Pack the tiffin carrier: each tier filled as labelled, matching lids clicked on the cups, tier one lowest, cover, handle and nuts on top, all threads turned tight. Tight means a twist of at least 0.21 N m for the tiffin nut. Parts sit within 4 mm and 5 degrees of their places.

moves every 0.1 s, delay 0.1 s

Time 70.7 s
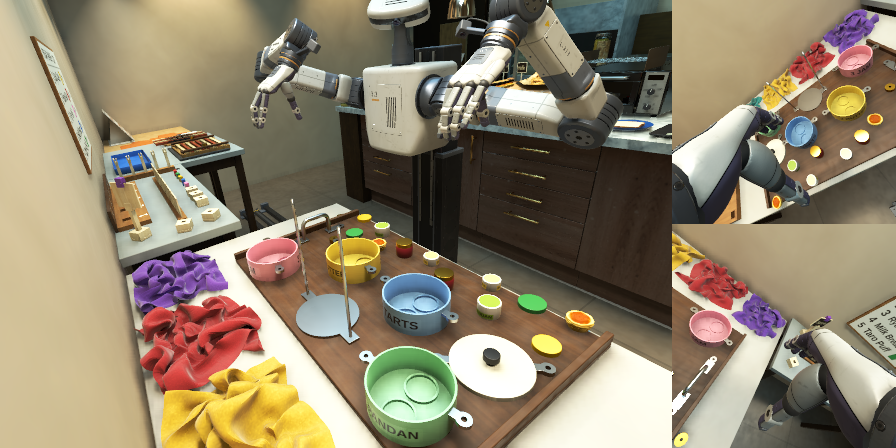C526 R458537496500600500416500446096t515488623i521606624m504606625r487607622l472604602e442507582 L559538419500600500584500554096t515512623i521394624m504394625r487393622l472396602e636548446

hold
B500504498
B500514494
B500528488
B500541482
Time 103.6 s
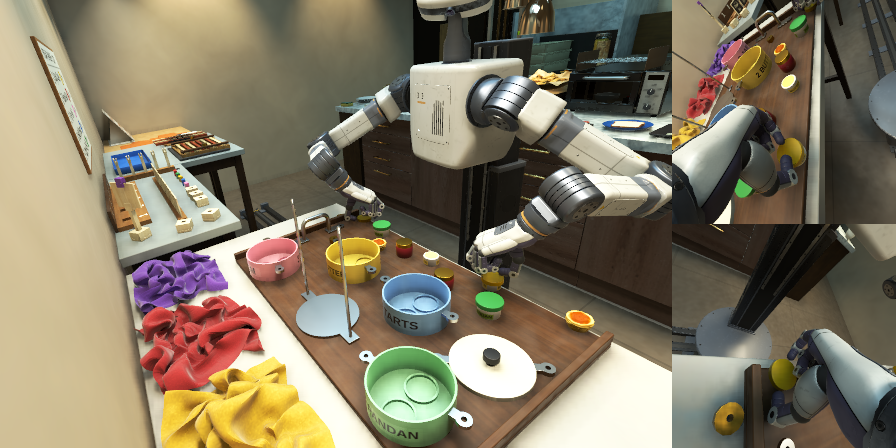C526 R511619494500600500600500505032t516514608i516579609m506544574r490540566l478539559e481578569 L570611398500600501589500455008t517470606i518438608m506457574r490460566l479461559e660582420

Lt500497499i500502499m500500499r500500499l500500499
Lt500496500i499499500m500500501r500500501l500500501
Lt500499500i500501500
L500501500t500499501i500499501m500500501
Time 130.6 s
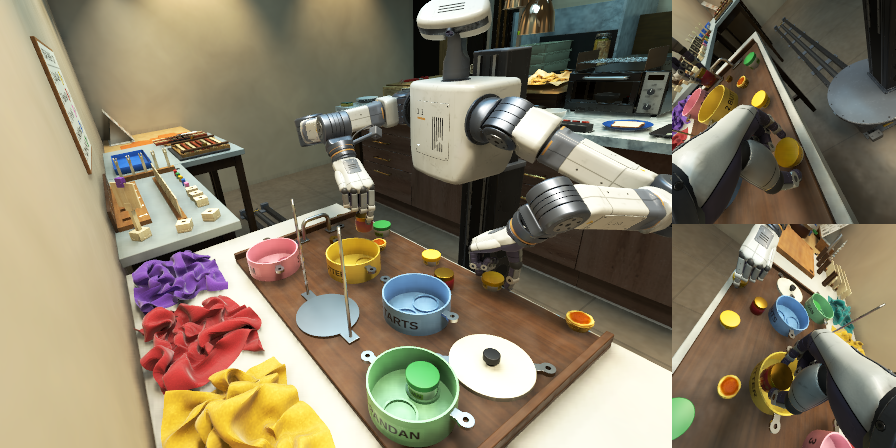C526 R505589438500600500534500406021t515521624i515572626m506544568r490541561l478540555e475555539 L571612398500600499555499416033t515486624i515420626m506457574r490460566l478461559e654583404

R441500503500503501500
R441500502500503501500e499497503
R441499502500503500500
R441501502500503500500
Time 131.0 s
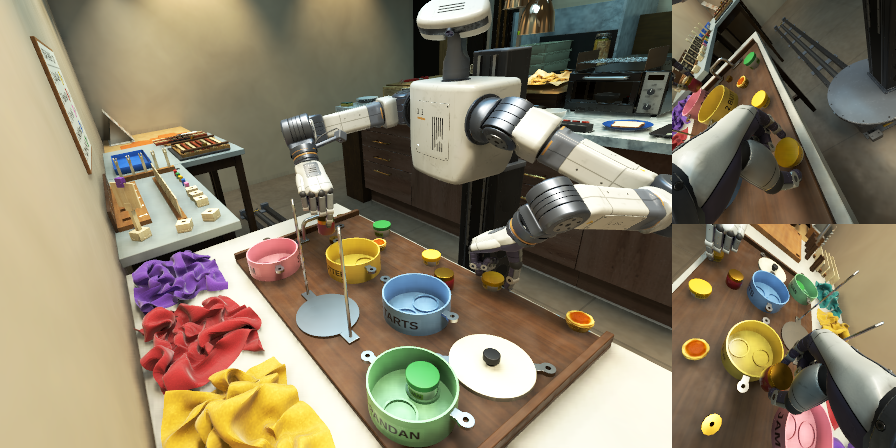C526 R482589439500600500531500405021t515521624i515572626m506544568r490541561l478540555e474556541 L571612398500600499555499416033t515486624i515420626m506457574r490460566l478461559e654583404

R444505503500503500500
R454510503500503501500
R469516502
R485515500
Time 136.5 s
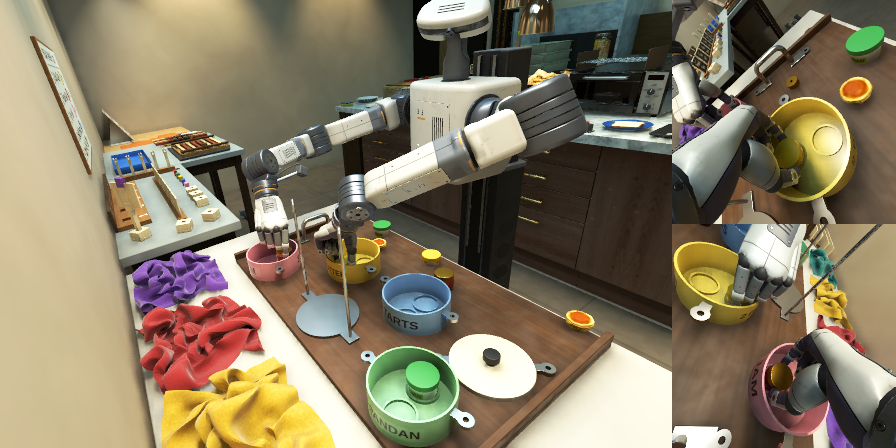C526 R457608439500600500526500403023t515520624i515573626m506544567r490542560l478540555e476564538 L493611424500600500554500416027t515483624i515426626m506457568r490459560l478460554e574529381

hold
Rm500500503r500500502l500500502 Lt500499500i500497500m500500502r500500502l500500502
Rm500500505r500498503 Lt500499500i500498500m500500504r500501503
R500498500m500500506r500498503l500500502 L500498500m500500505l500500503
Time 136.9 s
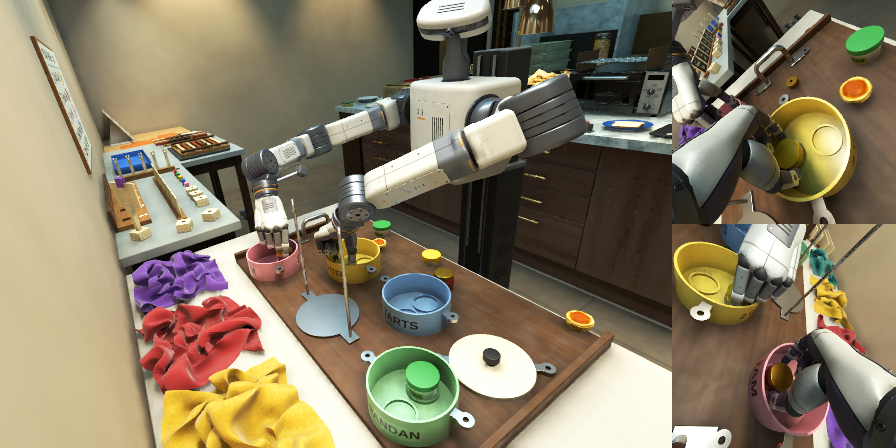C526 R456608439500600500526500403028t515517624i515576626m506544568r490542561l478540555e476564538 L493611424500600500554500416030t515485624i515423626m506457569r490459561l478460555e574529381

R500489500r500499503l500500502 L500489500m500500504r500501503
R503479499500499500500 L501479498r500500502
R518474497500498500500m500500501r500500502 L507472489r500500502l500500501
R535478494500496500500r500500502l501500501 L514472477m500500501
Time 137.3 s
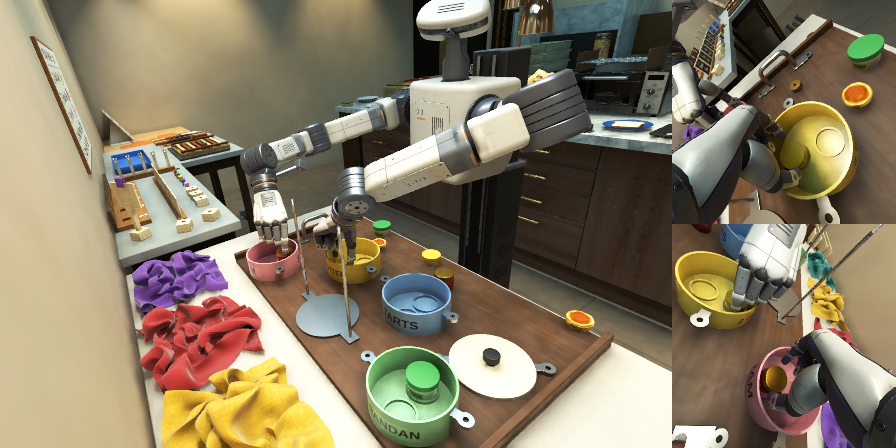C526 R457603439500600500527500404029t515517624i515576626m506544573r490540564l478540558e476562538 L493606423500600500554500416030t515484624i515422626m506457573r490460564l478460558e576528381

R549486491500495500500 L522478464501500500500r500500501
R555494490501494500500m500500501e500498500 L527486456l501501502
R557500490501494499500l500499501e501499497 L529492452
R557500490500494499500e502500493 L529493452l501501501
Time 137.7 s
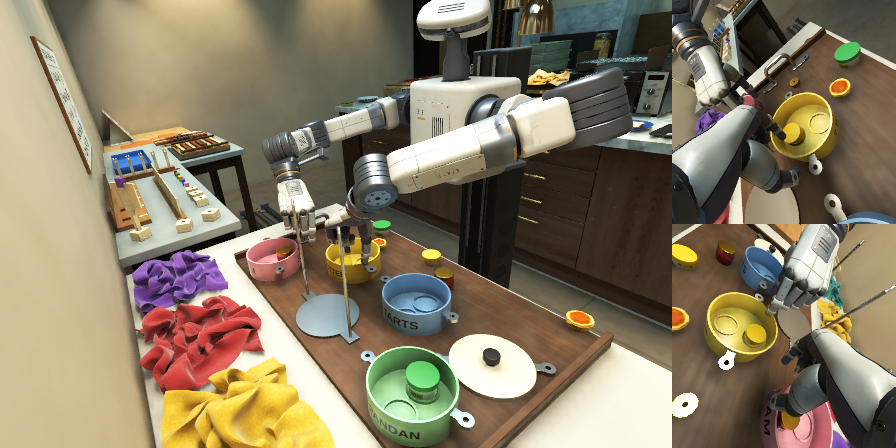C526 R476598436499600500533500406028t515517624i515576626m506544574r490540566l479540559e476560538 L503598410500600501554501416030t515484624i515422626m506457574r490460566l478460559e589528378

R558500490500495499500e503500491 L528492453
R558500490500495500500l501500500e504500488 L527492456
R558500490500494500500e505499485 L522494464
R557500490500494500500e506499483 L516496475
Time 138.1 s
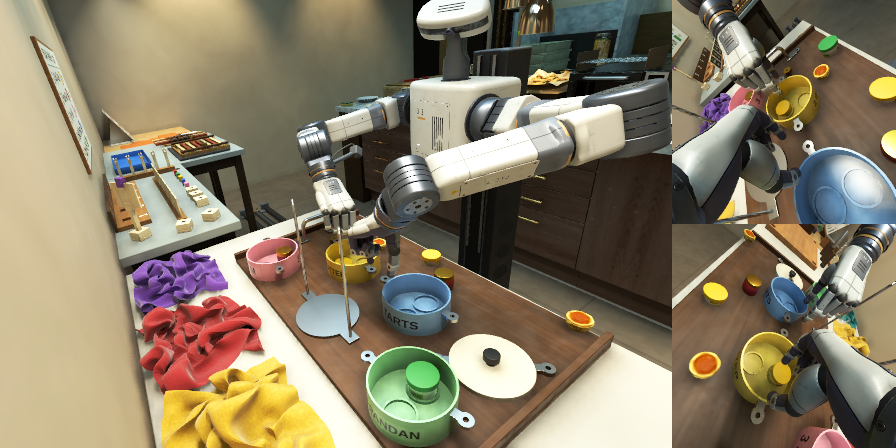C526 R499598433500600500540500408028t515517624i515576626m506544574r490540566l478539559e477560535 L514595392500600501554501416030t515484624i515422626m506457574r490460566l479461560e602532376

R556500490500494499500e508500479 L508498487
R557500490500494499500e509498478
R557500490500494500500e510489475
R557500490500494500500e511484474
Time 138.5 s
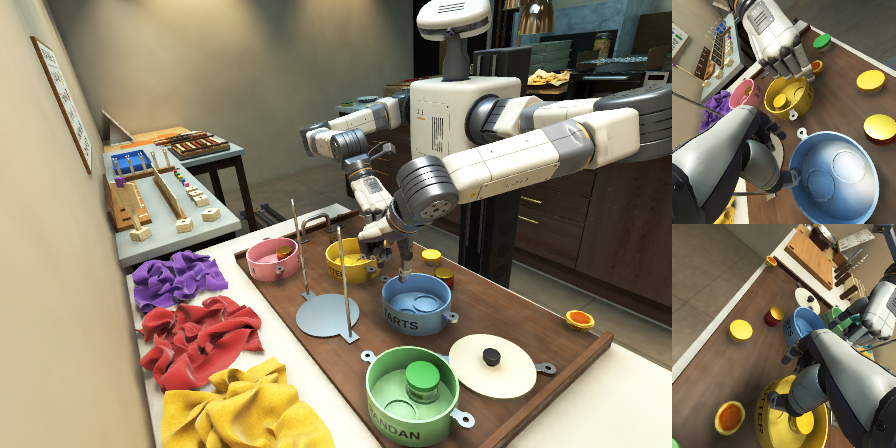C526 R521598430500600500547500412028t515517624i515576626m506544574r490540566l479539559e480560527 L517594387500600501554501416030t515484624i515422626m506457574r490460566l479461560e606534376

R556504490500494500500e513490474
R551509491500495499500e515499474
R536516494500496499500e511506483
R520519497e507510491
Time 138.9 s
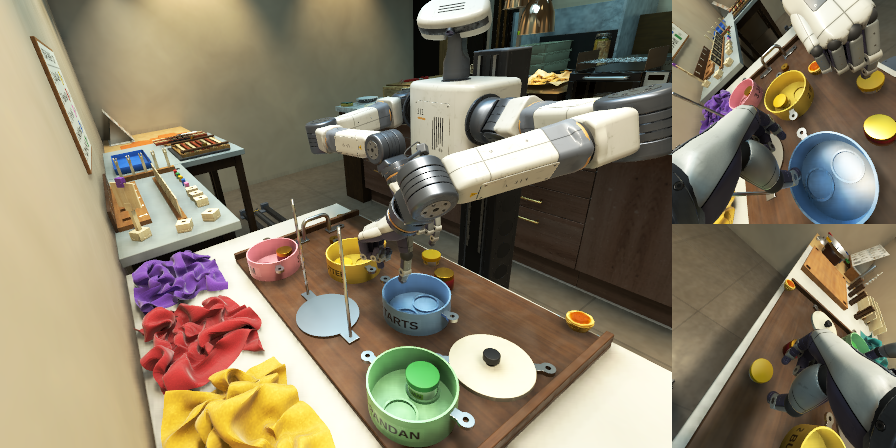C526 R542600426500600500554500416028t515517624i515576626m506544574r490540566l479539559e485556517 L517595387500600501554500416030t515484624i515422626m506457574r490460566l479461560e606534376

R507514499
hold
hold
L500500499
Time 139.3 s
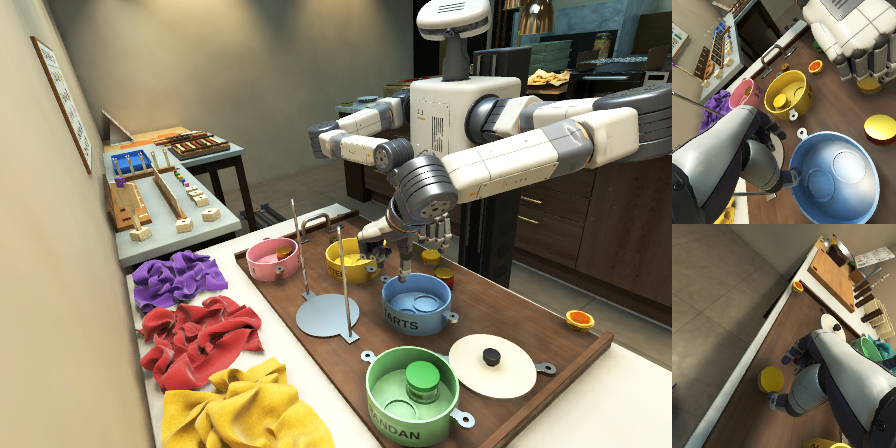C526 R546605426500600500555500416028t515517624i515576626m506544574r490540566l479539559e487558515 L517594387500600501554500416030t515484624i515422626m506457574r490460566l479461560e606534376

hold
R500504500t500497500i500504500
R500511499
R500516499499501501500t500497500
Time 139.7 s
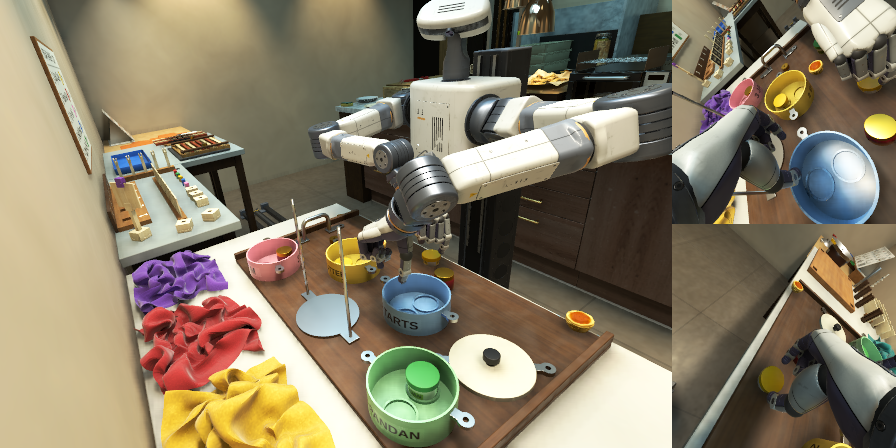C526 R546606426500600500555500416030t515515624i515578626m506544574r490540566l479539559e487559515 L517594387500600501554500416030t515484624i515422626m506457574r490460566l479461560e606534376

R500517499
R500514500
hold
hold
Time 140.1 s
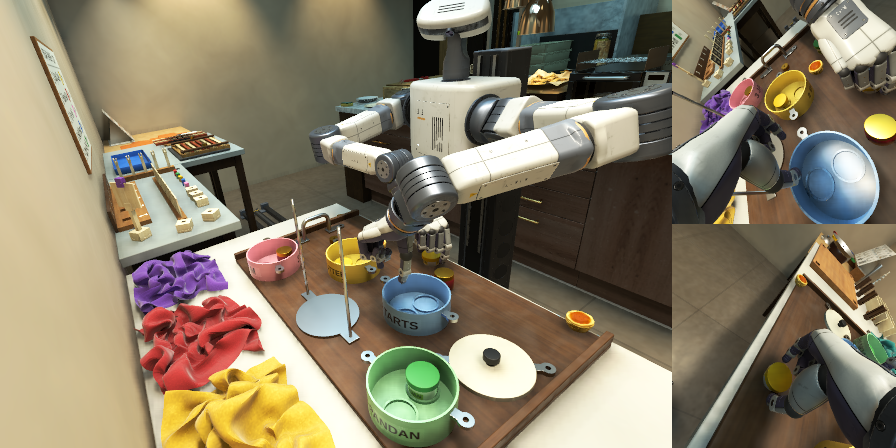C526 R546612426500600499554500416033t515514624i515580626m506544574r490540566l479539559e488562515 L517594387500600501554500416030t515484624i515422626m506457574r490460566l479461560e606534376

hold
Rt500506500i500495500
hold
Ri500495500
Rt500504500i500494500
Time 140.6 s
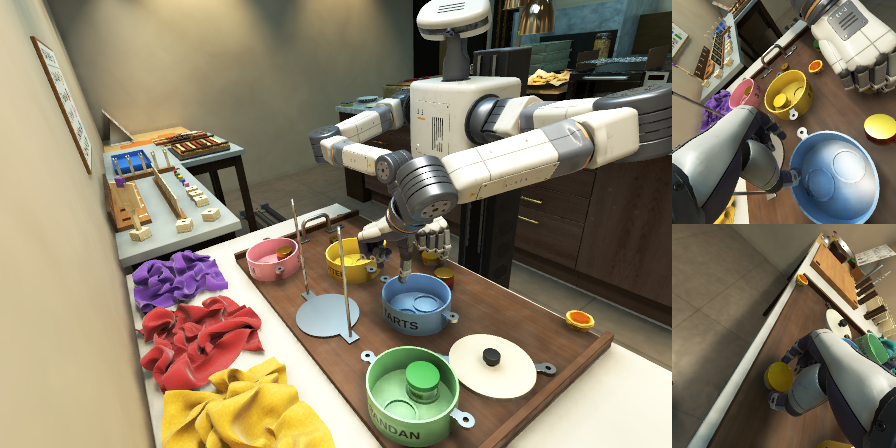C526 R546612426500600499554500416027t515518624i515576626m506544574r490540566l479539559e488562515 L517594387500600501554500416030t515484624i515422626m506457574r490460566l479461560e606534376

Rt500504500
Rt500499500i500498500
Rt501504499i501495499m500500498r500500499l500500499
Rm500500497r500500497l500500497
R500498500t500507499i500494499m500500497
R499489500i500495499m500500497r500500497
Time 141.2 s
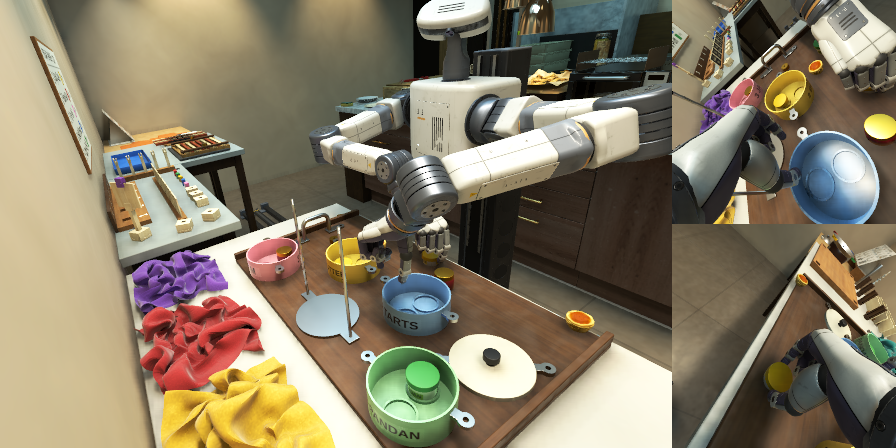C526 R546612426500600499554500416025t515519624i515573625m507544573r490540565l479539558e488562515 L517594387500600501554500416030t515484624i515422626m506457574r490460566l479461560e606534376

R497477501m500500497r500500497l500501498
R489464502m500500497r500501498
R480457503e492475508
R466460504501504499500e488465515
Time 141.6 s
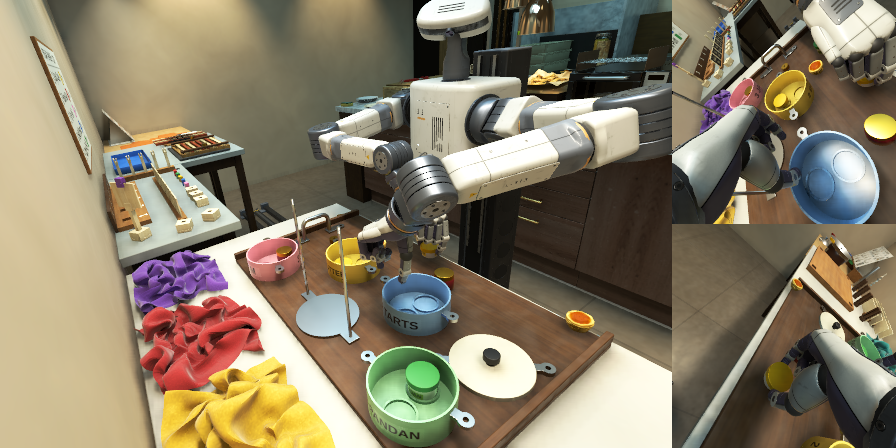C526 R544604426500600499554500416024t515519624i515573625m507544569r490540561l478540555e487558515 L517594387500600501554500416030t515484624i515422626m506457574r490460566l479461560e606534376

R455470506501507499500m500500499r500501499l501500499e486469520
R447484507501509500500e486485524
R444494508500508500500e487498524
R444502508500508500500e488502524
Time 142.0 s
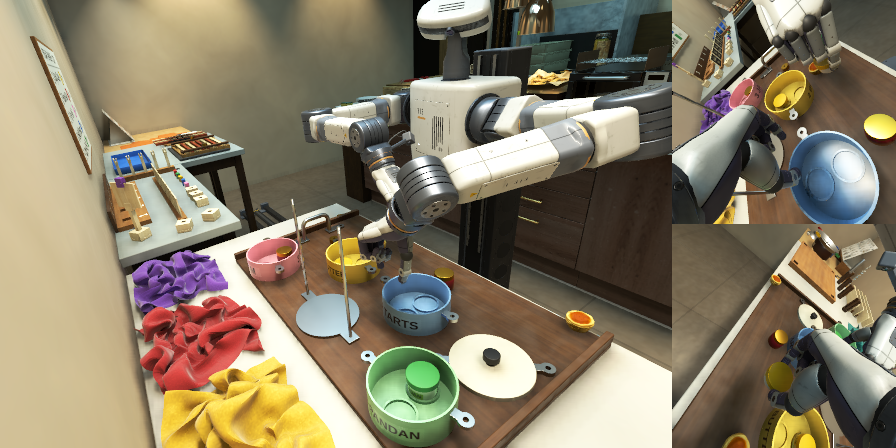C526 R528592428500600500548500412024t515519624i515573625m507544568r490541561l479541554e481548523 L517594387500600501554500416030t515484624i515422626m506457574r490460566l479461560e606534376

R447506507500508500500
R462513505
R478517503
R491513501
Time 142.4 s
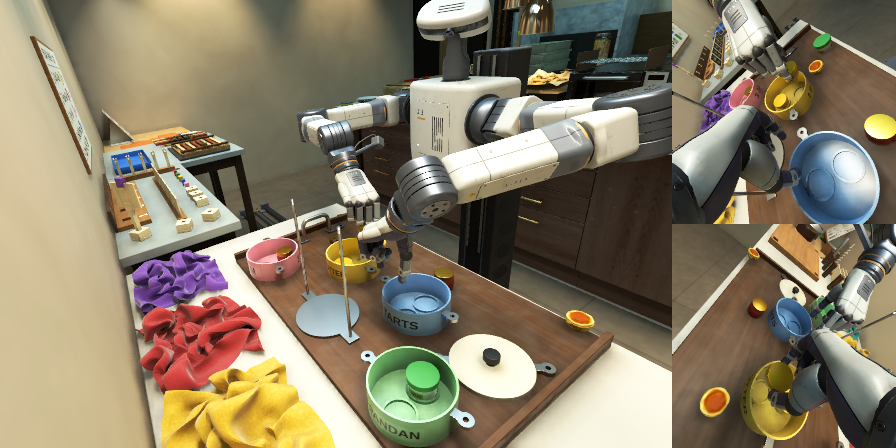C526 R508594430500600500539500408024t515519624i515573625m507544568r490541560l479541554e478550531 L517594387500600501554500416030t515484624i515422626m506457574r490460566l479461560e606534376

R497506500
hold
R501500500500501500500
hold
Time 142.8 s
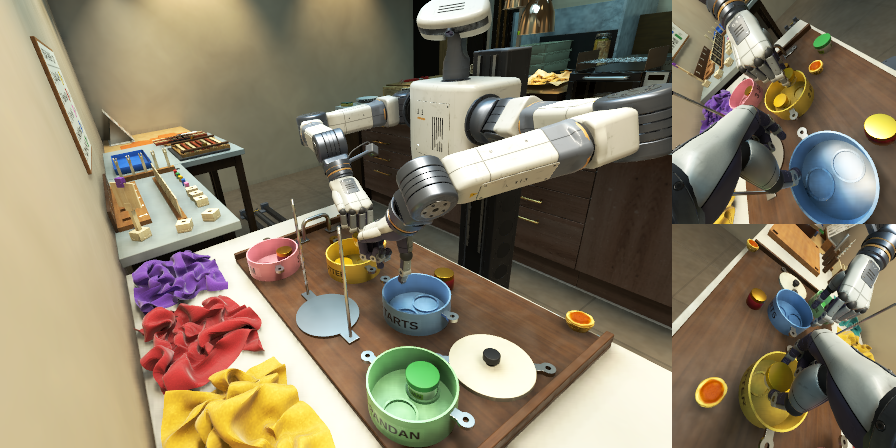C526 R506597430500600500539500408024t515519624i515573625m507544568r490541560l479541554e477552531 L517594387500600501554500416030t515484624i515422626m506457574r490460566l479461560e606534376

hold
hold
R500510500
R500521500
R500530500
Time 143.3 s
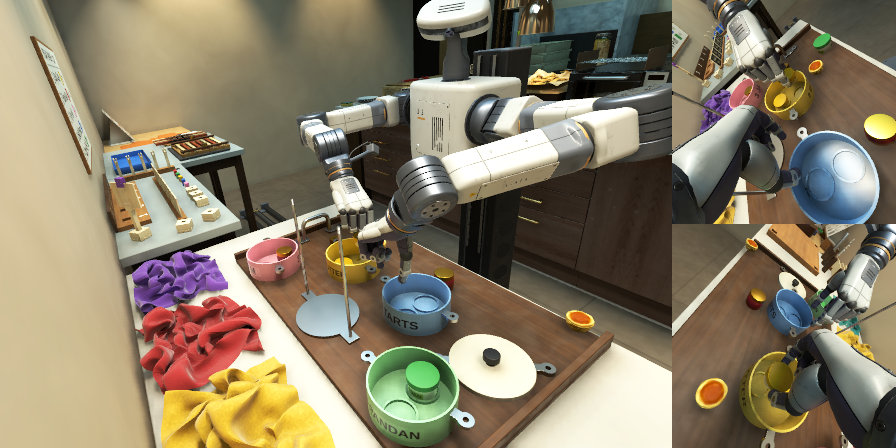C526 R506598430500600500538500408024t515519624i515573625m507544568r490541560l479541554e477553531 L517594387500600501554500416030t515484624i515422626m506457574r490460566l479461560e606534376

R500529500
R500523500
R500516500
R500508500
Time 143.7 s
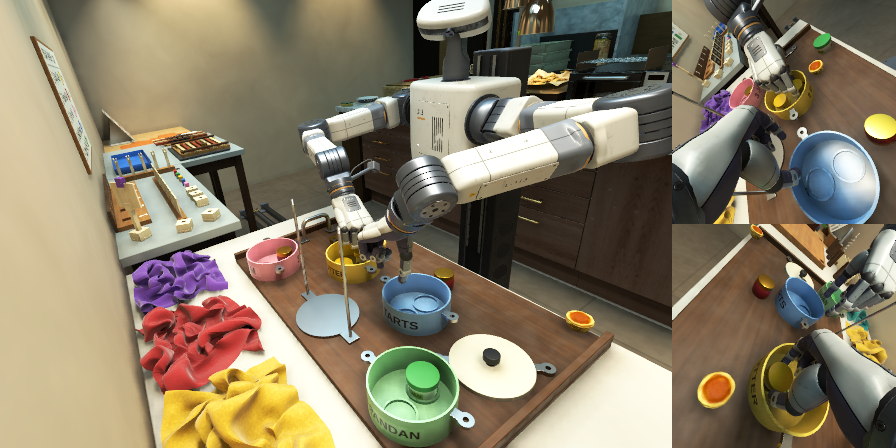C526 R506609430500600500538500407024t515519624i515573625m507544568r490541560l479541554e478559532 L517594387500600501554500416030t515484624i515422626m506457574r490460566l479461560e606534376

hold
hold
Rt500504500i500496500 Lt499506500i500495500
Rt500501500i500499500
Rt500499500i500501500 Lt500505500
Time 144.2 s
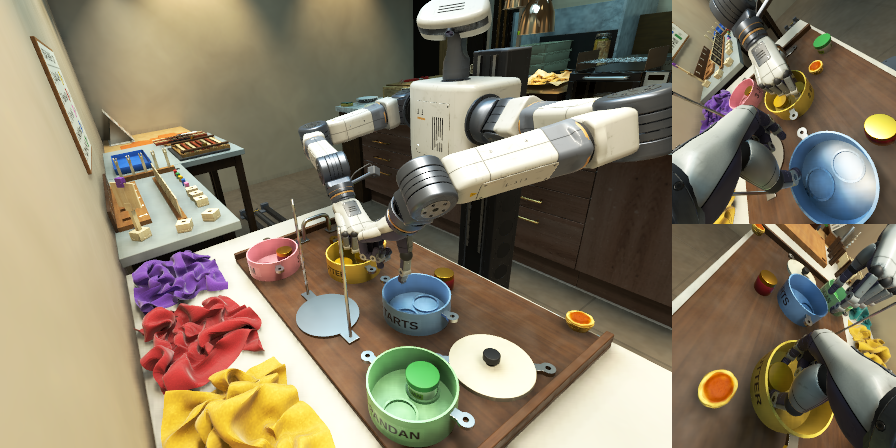C526 R506611430500600500538500408024t515519624i515573625m507544568r490541560l479541554e478560532 L517594387500600501554500416031t515485624i515421626m506457574r490460566l479461560e606534376

Rt500497500i500503500
Ri500503500
hold
Rm500500503r500500502l500500502
Rm500500504l500498503
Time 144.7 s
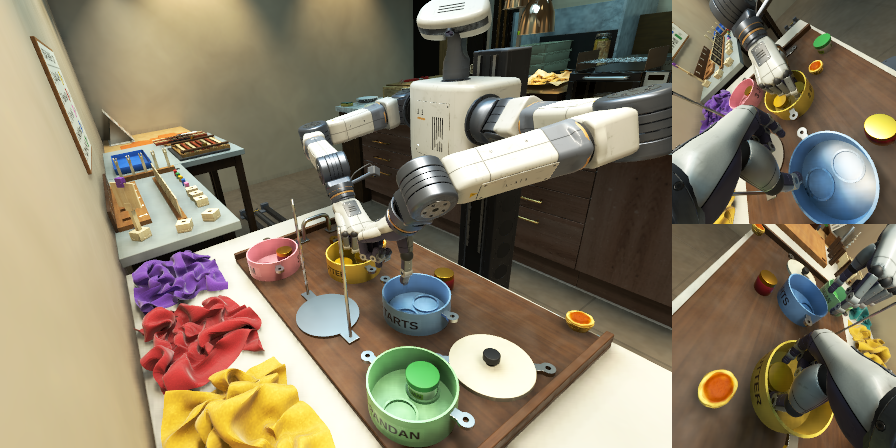C526 R506611430500600500538500408029t515516624i514577625m507544568r490541560l479541554e478560532 L517594387500600501554500416037t515490624i515417626m506457574r490460566l479461560e606534376

Rm500500505
Rm500500504r500500502l500499503
R500498500r500500502 L500500502
R500488500r500500502e499491499 L501501512500504501500
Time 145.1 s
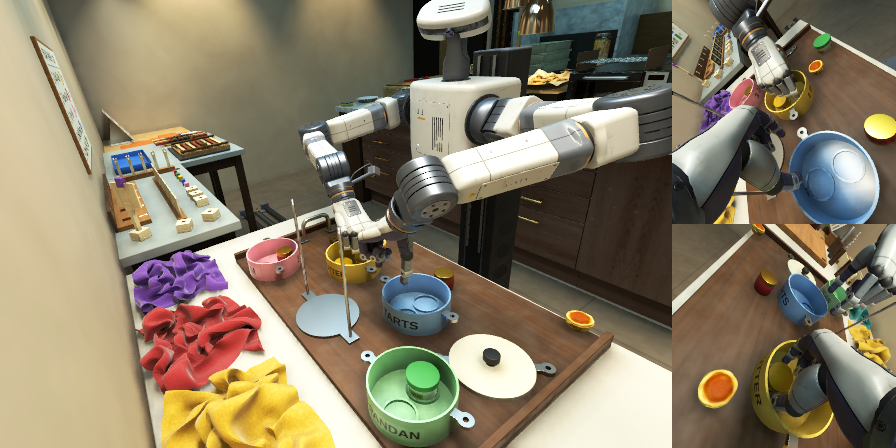C526 R506611430500600500538500408029t515516624i514577625m507543573r490541563l478539558e478560532 L517594387500600501554500416037t515490624i515417626m506457574r490460566l479461560e606534376

R498476501r500500502l501500501e498485500 L503502526499508503500
R484469505e496483505 L504502543499513504500
R468470509r500499501e495486512 L505502554499516505500e498494501
R452475513500500500500r500499501 L505503561500519505500e492488502
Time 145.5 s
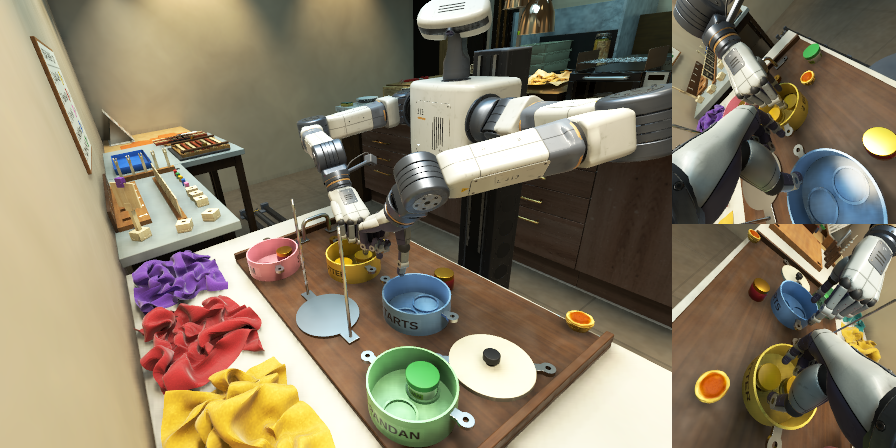C526 R503602431500600500538500408029t515516624i515577625m507543574r490541565l479539559e477556532 L518595398496600500543501410038t515490624i515417626m506457574r490460566l479461560e607534376

R447481515 L506504562500519506500e489488502
R454487513 L506504561500519506500
R467491509 L506504560500519506500
R483496505 L507504561500519505500
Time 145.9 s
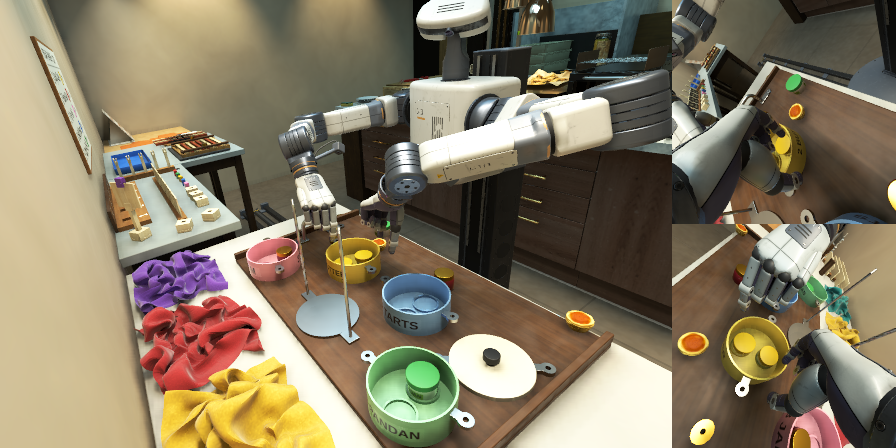C526 R484595436500600500538500408029t515516624i515577625m507543574r490540566l479539559e475553538 L519596423489599500519502402038t515490624i515417626m506457574r490460566l479461560e602530377

L506504560500519505500
L506504561500519506500
R500500500 L506504560500519506500
L506504557500520506500
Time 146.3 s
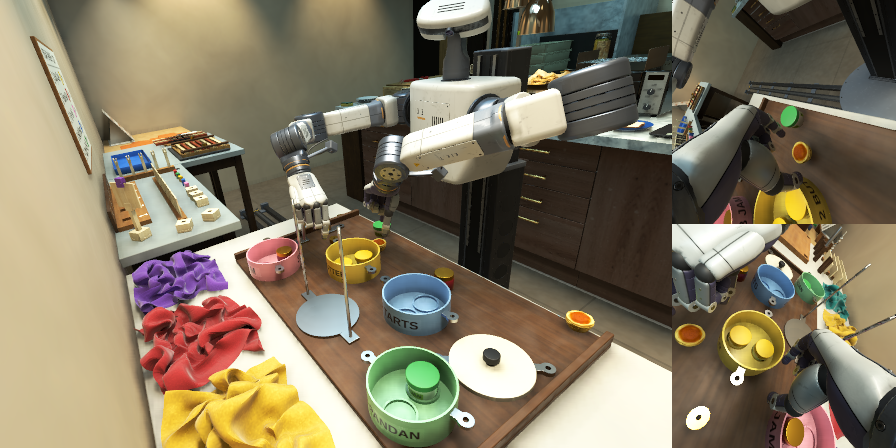C526 R481594437500600500538500408029t515516624i515577625m507543574r490540566l479539559e475553539 L520598446482598503493502400038t515490624i515417626m506457574r490460566l479461560e590525379

L505506551500520506500
L503510539500514504500
L502513527
L501510513
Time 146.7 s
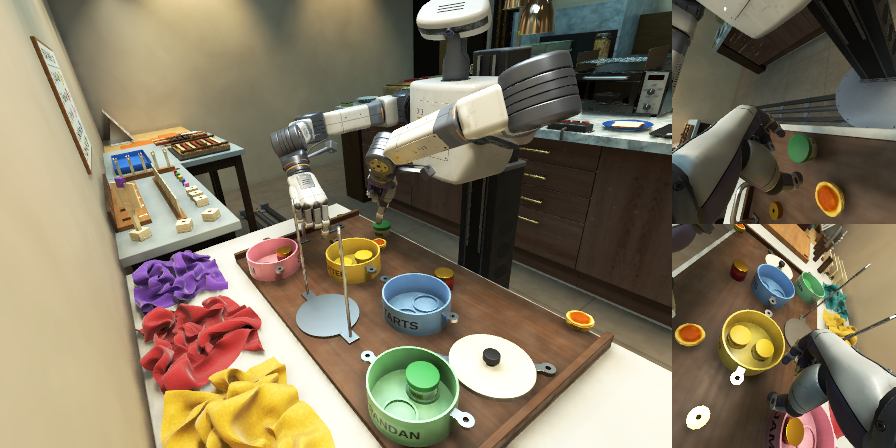C526 R481594437500600500538500408029t515516624i515577625m507543574r490540566l479539559e475553539 L521601465477597506471499404038t515490624i515417626m506457574r490460566l479461560e574521384

L501505505
hold
hold
hold
hold
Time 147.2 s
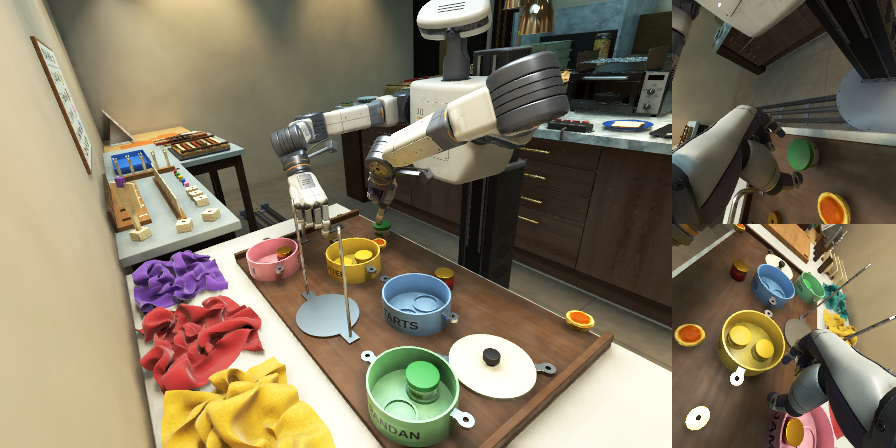C526 R481594436500600500538500408029t515516624i515577625m507543574r490540566l479539559e475553539 L522603467477597507471500404038t515490624i515417626m506457574r490460566l479461560e570521385

hold
L499500499
hold
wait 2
L500507501
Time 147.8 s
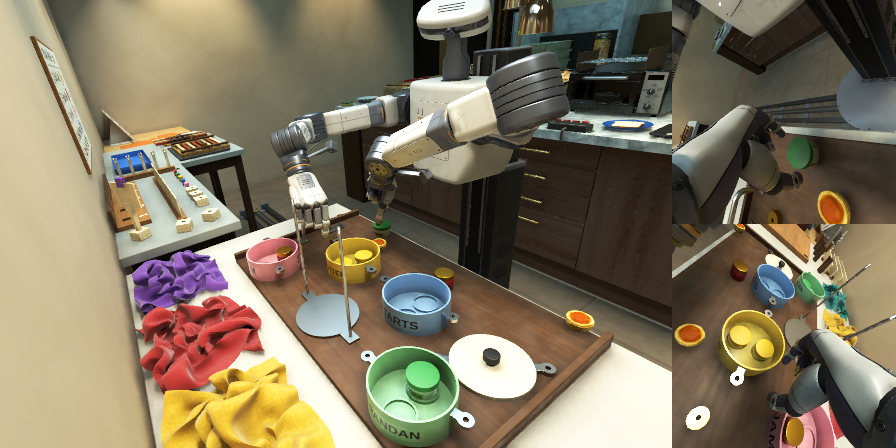C526 R481594437500600500538500408029t515516624i515577625m507543574r490540566l479539559e475553539 L521603467477597507471500404038t515490624i515417626m506457574r490460566l479461560e570521385

L501514501
L501518500
L500517500
L500510500
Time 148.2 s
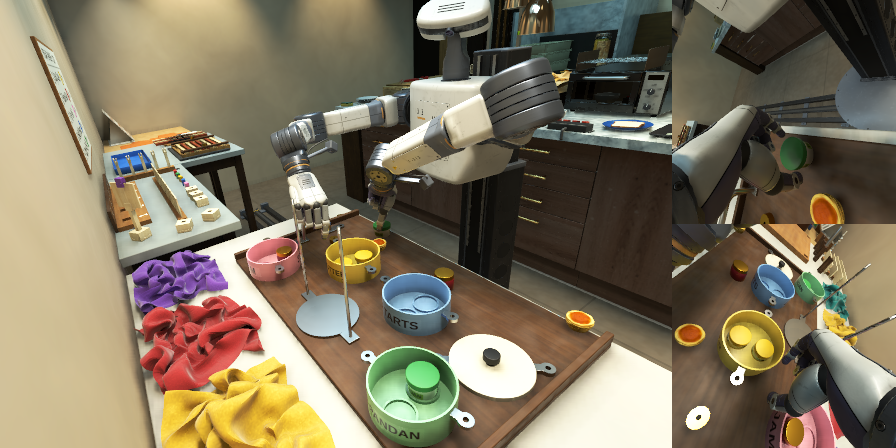C526 R481594437500600500538500408029t515516624i515577625m507543574r490540566l479539559e475553539 L522608467477597507471500404038t515490624i515417626m506457574r490460566l479461560e568523385

hold
L500500500
L500500500
hold
Lt500494500i500504500
hold
Lt500494500i500504500
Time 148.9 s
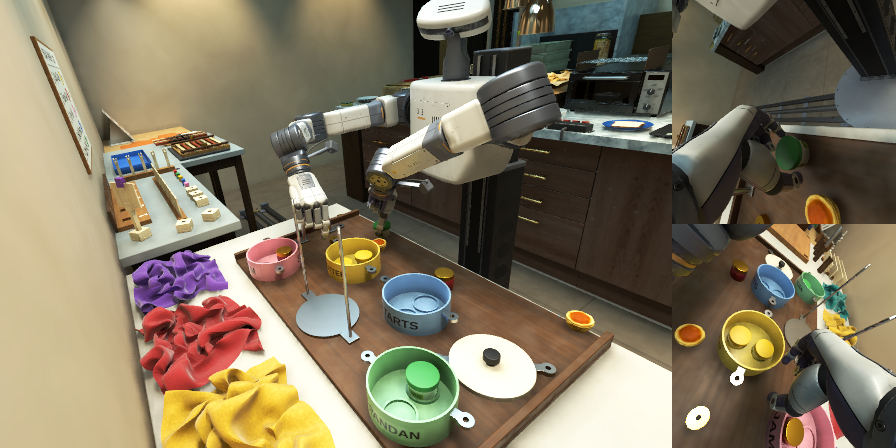C526 R481594436500600500538500408029t515516624i515577625m507543574r490540566l479539559e475553539 L522610467477597507471500404037t515489624i515418626m506457574r490460566l479461560e567524385

Lt500496500i500505500
Lt500497500i500505500
Lt500499500i500502500
Lt501496499i501505499m500500498r500499499l500500498
Lm500500497r500500497
L500494499t500494499i501506499m500500497l500500497
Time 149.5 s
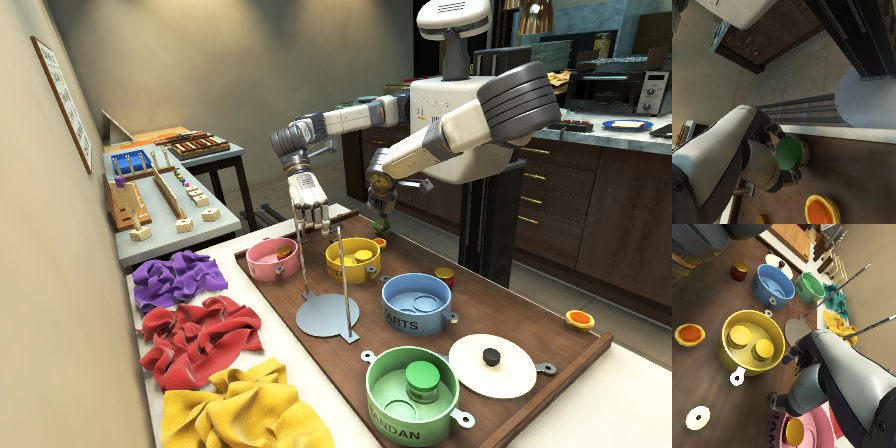C526 R481594437500600500538500408029t515516624i515577625m507543574r490540566l479539559e475553539 L522610467477597507471500404029t515484624i515423626m506457574r490460565l479461559e567524385

L500483498m500500497r500500497
L499468493m500500497l500500498
L498457484t500494500m500500497r500499498l500499498
L498458475500498500500
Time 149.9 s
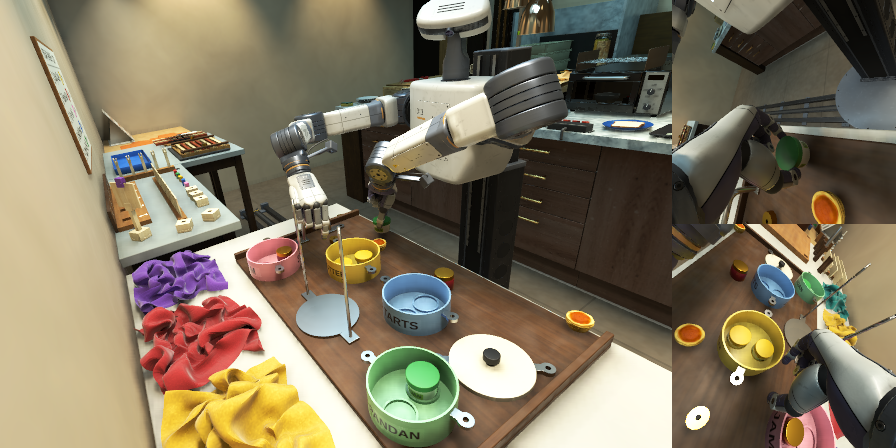C526 R481594437500600500538500408029t515516624i515577625m507543574r490540566l479539559e475553539 L521604466477597507471500404029t515484624i515423625m506457570r490460562l479461556e570522384

L497468468500495500500
L496480462500491500500t500495500m500499499r500499499
L495489457500486500500
L495495451500483500500
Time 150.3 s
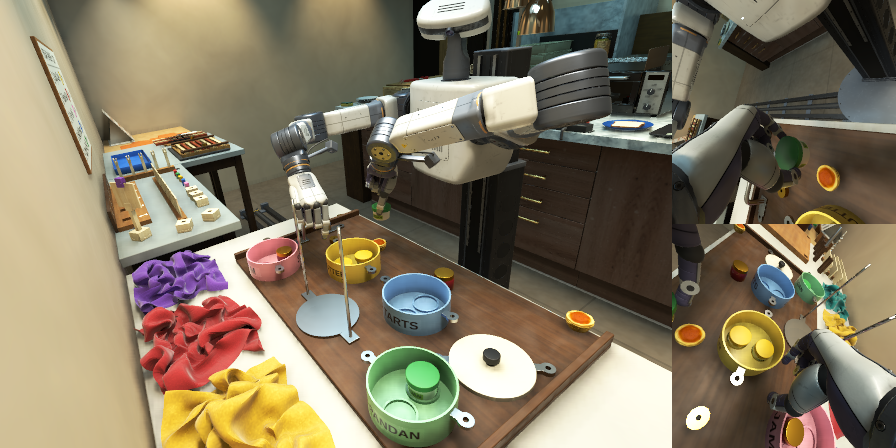C526 R481594437500600500538500408029t515516624i515577625m507543574r490540566l479539559e475553539 L521591454476597506477500403029t515484624i515423625m506457568r490459561l478460555e585522381

L495499445500483499500
L495500441500485499500
L494500441499486500500
L494500441499486500500
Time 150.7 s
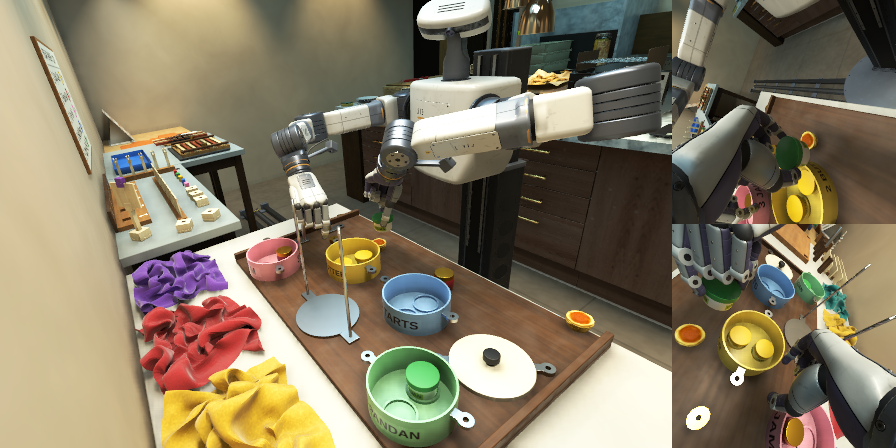C526 R481594436500600500538500408029t515516624i515577625m507543574r490540566l479539559e475553539 L519589434476597501498501400029t515484625i515423625m506456567r490459560l478460555e600527377

L494500442499486500500
L494500441500485500500
L494500440500485500500
L494500440499485500500
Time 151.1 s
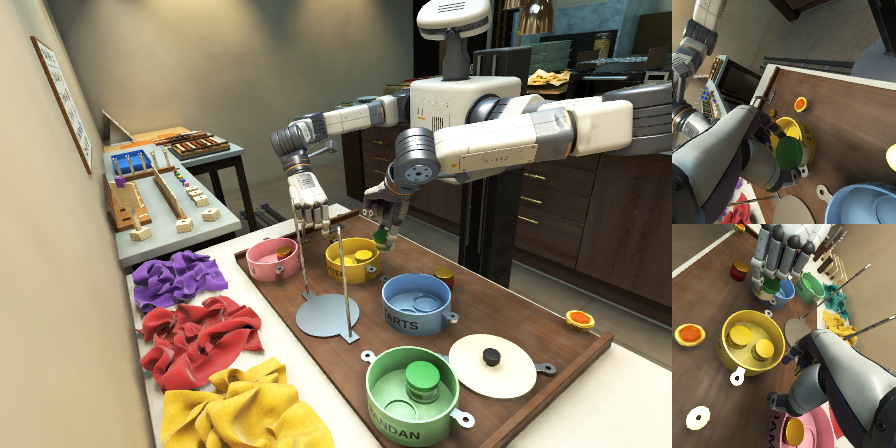C526 R481594437500600500538500408029t515516624i515577625m507543574r490540566l479539559e475553539 L518589410476597496518501402029t515484625i515423625m506456567r490459560l478460555e610533377

L494500441499486500500
L493500442499486500500t501494499
L494500442500486500500
L494500441499485500500
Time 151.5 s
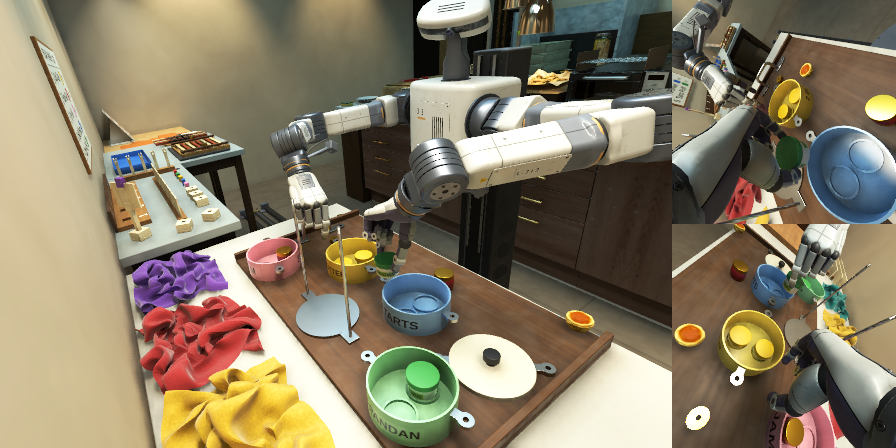C526 R481594437500600500538500408029t515516624i515577625m507543574r490540566l479539559e475553539 L516589387477597492536501407029t515484625i515423625m506456567r490459560l478460555e612535377

L494500441499485500500
L493500441499485500500
L493500441500486499500
L493500442500486500500
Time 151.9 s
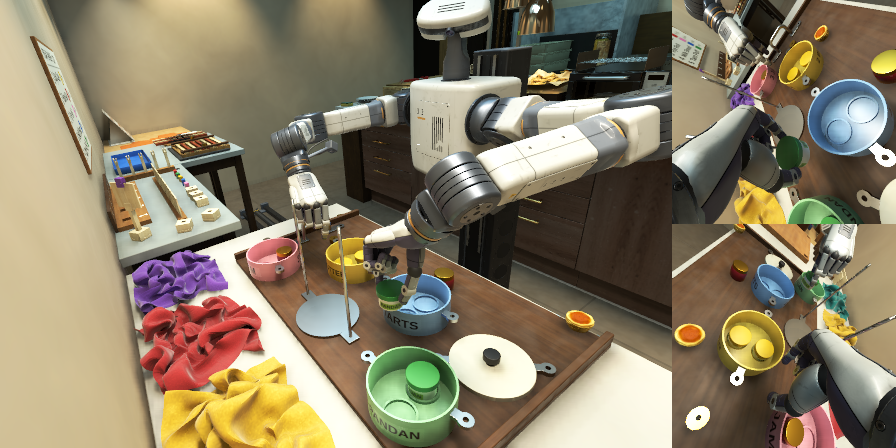C526 R481594437500600500538500408029t515516624i515577625m507543574r490540566l479539559e475553539 L514590363479597487554501416029t516483624i515423625m506456567r490459560l478460555e609534377

L494500441499486500500
L494502444499485500500
L495504451499486500500
L496509462499489500500
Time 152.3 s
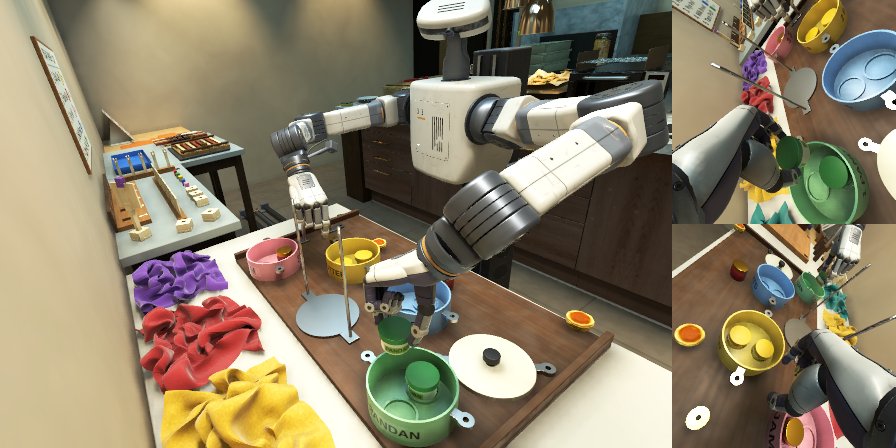C526 R481594436500600500538500408029t515516624i515577625m507543574r490540566l479539559e475553539 L513590340482597484569501428029t516483624i515423625m506456567r490459560l478460555e599533376

L497516474499494500500
L498516485
L499509494
hold
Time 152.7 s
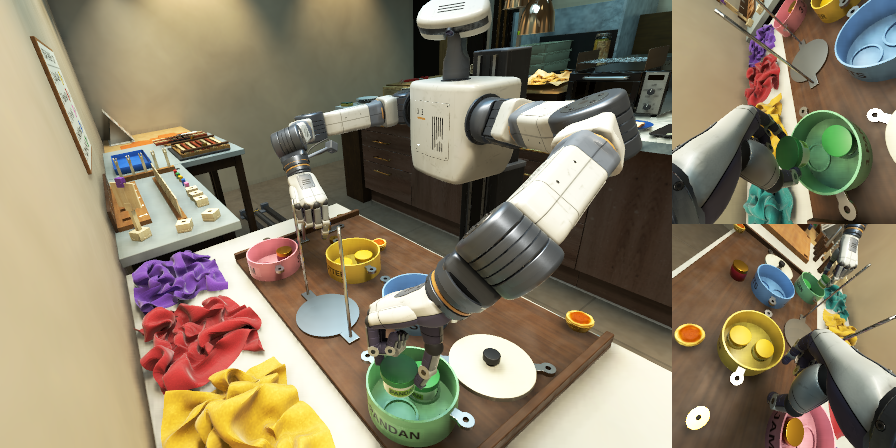C526 R481594436500600500538500408029t515516624i515577625m507543574r490540566l479539559e475553539 L512595329484597482576500435029t516483624i515423625m506456567r490459560l478460555e591535376

hold
hold
hold
hold
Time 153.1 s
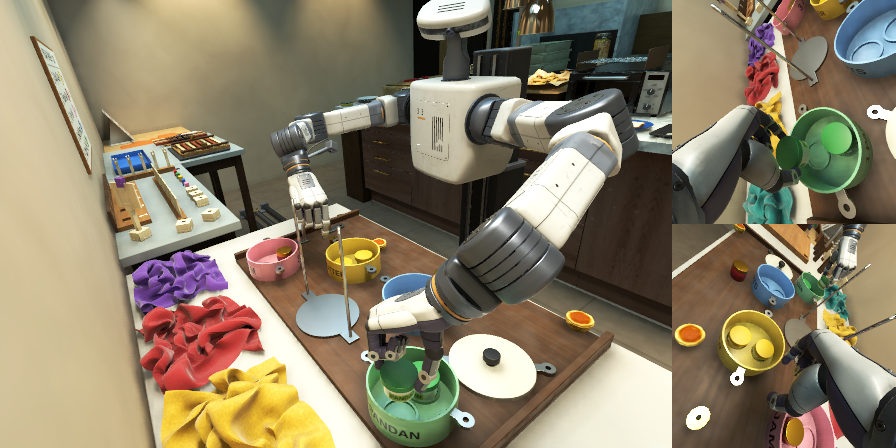C526 R481594437500600500538500408029t515516624i515577625m507543574r490540566l479539559e475553539 L512595328484597481576500435029t516483624i515423625m506456567r490459560l478460555e590535376

L500503501500495500500e504496499
L499507501500490500500e510495500
L499514501500487500500
L500520501500487500500
